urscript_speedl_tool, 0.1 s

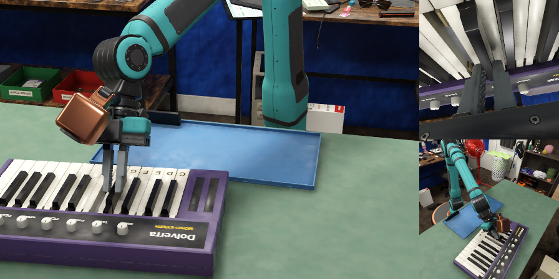R -174 590 907, -7 83 -55, 99 0 -13, 10. Camera 660, 0 48 88, 100 1 0

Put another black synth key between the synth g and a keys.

speedl(in_tool([0.021, 0.002, 0.026, 0.00, 0.00, 0.00]), a=5)
rq_move(255)
